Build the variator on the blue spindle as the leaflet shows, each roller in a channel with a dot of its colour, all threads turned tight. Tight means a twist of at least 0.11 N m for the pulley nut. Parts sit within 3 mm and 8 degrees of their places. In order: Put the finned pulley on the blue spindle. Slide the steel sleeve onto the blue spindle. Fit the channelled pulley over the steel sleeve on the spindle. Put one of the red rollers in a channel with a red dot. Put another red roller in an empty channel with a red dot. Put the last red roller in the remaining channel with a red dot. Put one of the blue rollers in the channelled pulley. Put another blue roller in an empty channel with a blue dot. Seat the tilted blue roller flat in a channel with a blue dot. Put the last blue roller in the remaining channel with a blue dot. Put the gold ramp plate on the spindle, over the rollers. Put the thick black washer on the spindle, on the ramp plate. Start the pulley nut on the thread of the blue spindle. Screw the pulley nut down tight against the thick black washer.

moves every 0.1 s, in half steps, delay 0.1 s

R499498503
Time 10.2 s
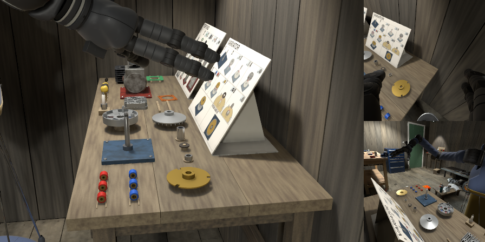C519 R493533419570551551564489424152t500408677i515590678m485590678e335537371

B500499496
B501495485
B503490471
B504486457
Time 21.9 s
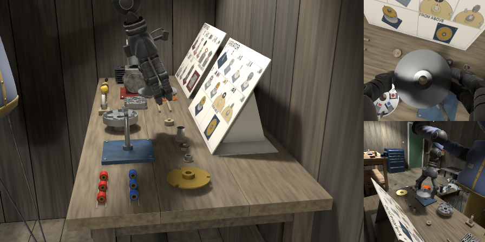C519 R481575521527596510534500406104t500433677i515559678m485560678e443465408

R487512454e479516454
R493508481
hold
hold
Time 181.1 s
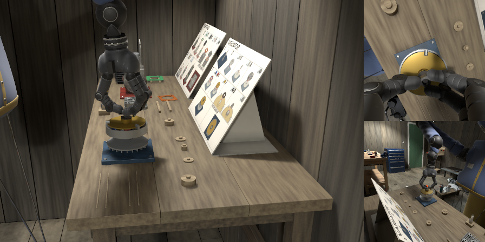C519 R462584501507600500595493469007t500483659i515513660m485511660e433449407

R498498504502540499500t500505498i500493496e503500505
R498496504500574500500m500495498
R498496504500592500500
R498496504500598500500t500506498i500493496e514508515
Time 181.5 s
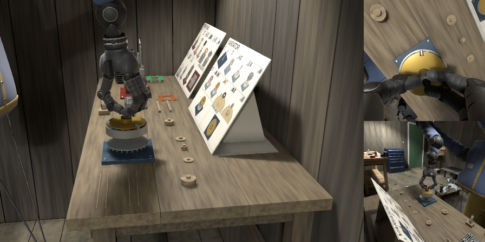C519 R462584501507600498578493438006t500483659i515513660m485511660e434448410

R498498504500600500500
R498498504500602500500e513510511
R499498503502602499500
R499498503502602499500e511516503
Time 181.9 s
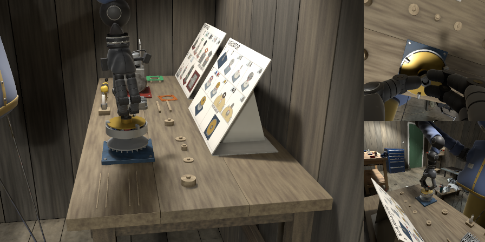C519 R462584501504600493518493402006t500483659i515513660m485511660e437450413

R499498503500604500500
R499498503500604500500
R498498501502606499500e506524487
R498498501502606499500
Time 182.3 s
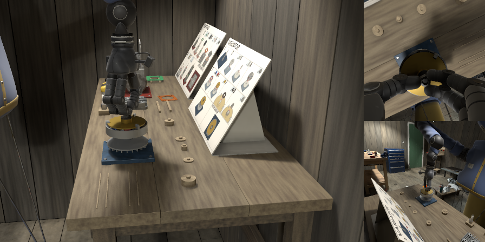C519 R462585502498600492447492416006t500483659i515513660m485511660e439454413

R498498501500606500500
R498498501501604502500e502528476
R498498501500604500500
R497498499502604499500
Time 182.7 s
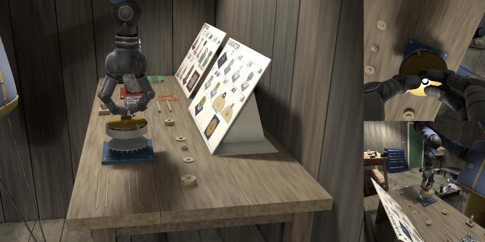C519 R462585501493600496403492475006t500483659i515513660m485510660e439459408

R497498499501602497500e493530465
R497498499501600497500
R497496499501600497500e491522470
R496496500501600497500
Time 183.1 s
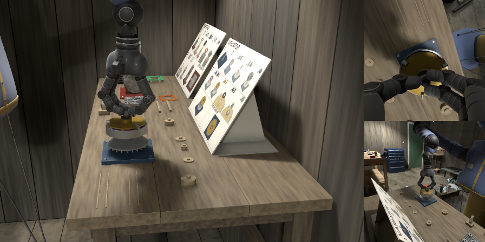C519 R462585501493600501412494547006t500483659i515513660m485510660e438464402

R496498500500598496500
R496498500499596498500e496518481
R496496500499594498500
R496496500497594499500
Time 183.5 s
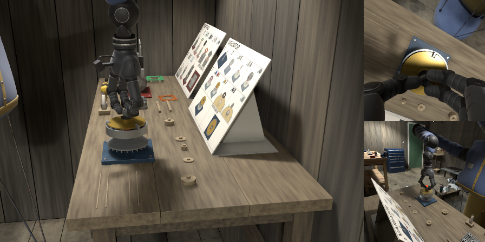C519 R462585501497600504463495593006t500483659i515513660m485511661e437467398

R496498500497596499500e501512495
R494498501497596499500
R494496501497596499500e502506499
R495498503497596499500
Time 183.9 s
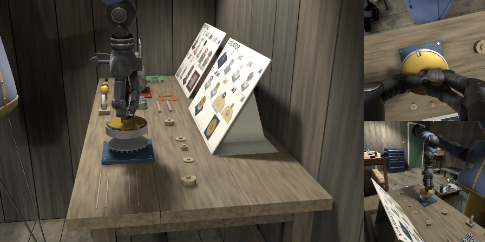C519 R462585501500600503530498595007t500483659i515513660m485511661e438469398

R495498503498596501500
R495496503498598501500e505506504
R495496503498590501500t500504497i500495497m500497498
R495498503498556501500t500501499i500498499m500499499e501494506
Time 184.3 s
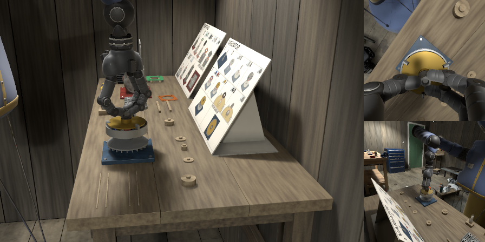C519 R462585501500600501585499553007t500483659i515513660m485511661e439470399

R497498502498522501500t500499500i500501500m500501500e496484505
Rt500497500i500502500m500502500e494478506
R498496501500488500500t500496500i500503500m500503500e491478505
R499496503500452500500t500495500i500504500m500505500
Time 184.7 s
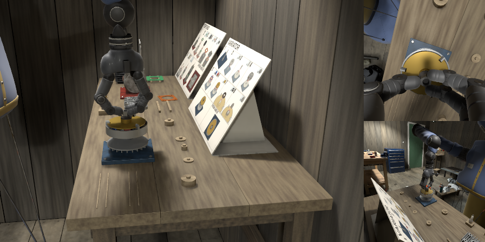C519 R461585501500600500592500539011t500481659i515515660m485513661e438465401

R499498503499418498500t500495500i500509500m500511500e494488501
R501498502499402498500i500507500m500512499
R501496502497400499500i500504500e496490500
R499496503498398501500t500500499m500502499e497488502
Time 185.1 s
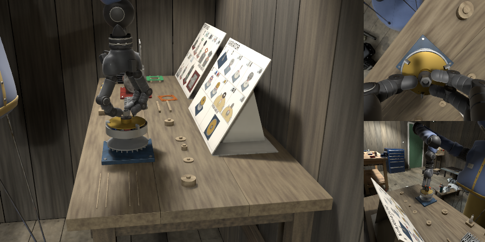C519 R462584501500600500557500582025t500476659i515523660m485524660e438463402

R499498503498398501500m500498500
R501498502499398498500m500497500e496490500
R501498502499400498500
R499496503500400500500e494490501
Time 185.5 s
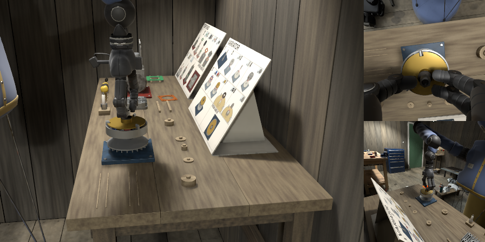C519 R462584501500600500486500599025t500476658i515523660m485523660e437460403

R498498504498400501500
R499498503499398498500e495490503
R499498503499398498500
R499496503499398498500e495488503
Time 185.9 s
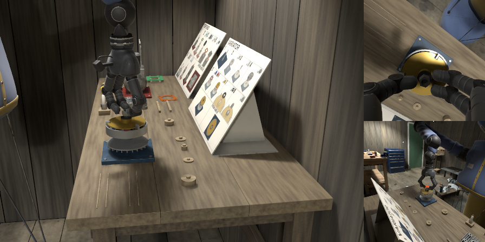C519 R462585501500600500424500565024t500476658i515523660m485523660e436457404

R498498504498402501500
R498498504498404501500e502508496
R498498504500406500500
R498498504499402498500
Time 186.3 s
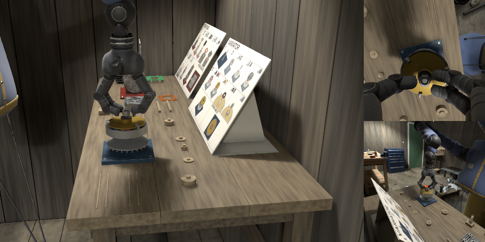C519 R462585501500600500400500500024t500476658i515523660m485523660e436457405

R498496504499400498500e498490504
R496496505499400498500
R498496504500398500500e494488506
R497500502498398501500
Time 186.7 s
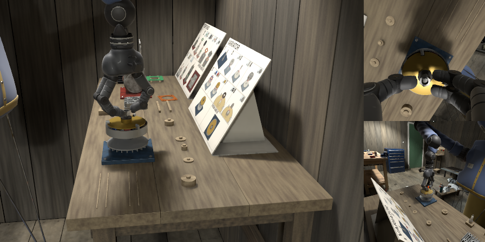C519 R462584502500600500425500434024t500476658i515523660m485523660e435454406

R497498502499398498500
R497498502499400498500e494488501
R497496502500400500500
R497496502498398501500e494486506
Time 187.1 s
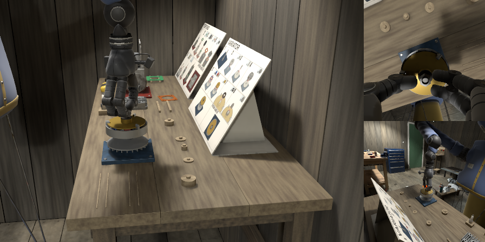C519 R462585502500600500488500401024t500476658i515523660m485523660e434451408

R497498499499398498500
R498498501499400498500t500504500i500495500m500495500e495488503
R497498499500400500500
R497498502498414501500t500504500i500495500m500495500
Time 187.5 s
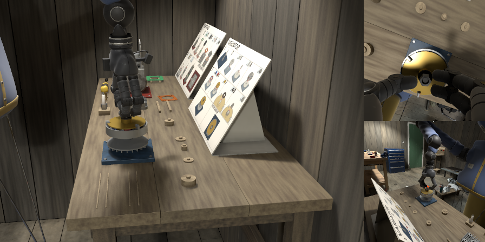C519 R462584501500600500558500418021t500478658i515521660m485521660e433448409

R498498501499450498500t500503500i500495500m500495500
Rt500503500i500495500m500495500e497496502
Rt500503500i500495500m500495500
Rt500498500i500498500m500495500
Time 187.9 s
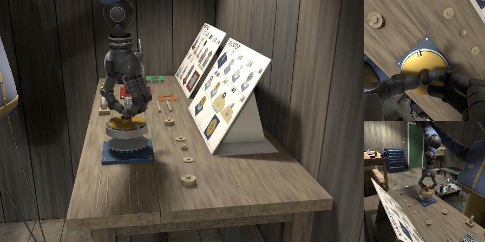C519 R462584501500600500580500440011t500481659i515516661m485515660e433447410

R497498502501516502500t500498500i500500499m500495500
R498498504501554502500m500495500
R498498504500586500500t500502499i500498499m500500499e507516491
R499498503500600500500t500505498i500496498m500499498
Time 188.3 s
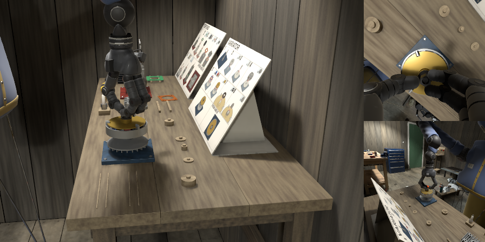C519 R461585501500600500563501422011t500480659i515515660m485511660e433449409

R499498503500602500500t500507497i500494497m500497497e507518491
R499498503500602500500
R499498503500602500500t500505498i500494498m500496498e506516490
R499498503502602499500
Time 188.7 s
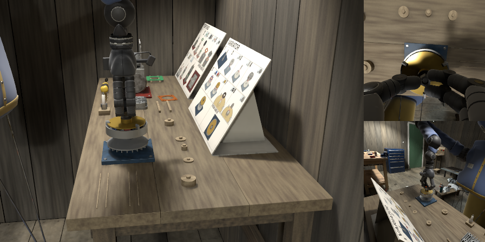C519 R462585502500600500495500400007t500483658i515514660m485511659e435452407

R499498503502602499500e503518489
R499498503500602500500t500505498m500495498
R499498503501604502500e505518492
R498498501501602502500
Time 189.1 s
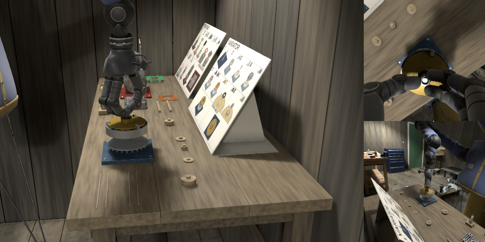C519 R462585502500600500429500429007t500483658i515514660m485511660e435455406

R498498501500602500500
R500498500500602500500e504516491
R500498500502602499500
R497498499502602499500e502518487
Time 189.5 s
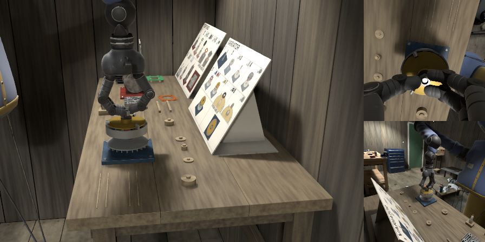C519 R462584501500600500400500495007t500483658i515514660m485510660e436458404

R497498499500602500500
R497498499500602500500e505516492
R497498499500602500500
R497498499500602500500e503516489
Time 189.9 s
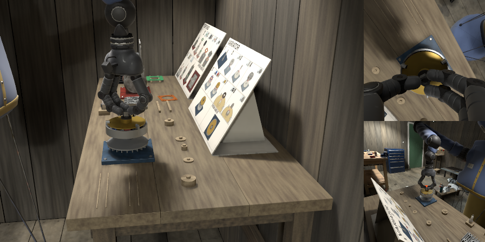C519 R462585501500600500423500564007t500483658i515513660m485510660e437461403

R497498499500602500500
R496498500500600500500e501514490
R496498500502598499500
R496498500502598499500e500514488
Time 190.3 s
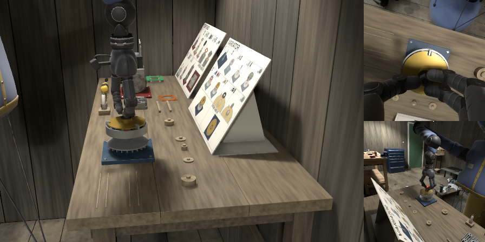C519 R462585501500600500485500599007t500483658i515513660m485510660e438463402

R496498500500598500500
R494500501501598502500e503514493
R494500501501598502500
R494498501500598500500
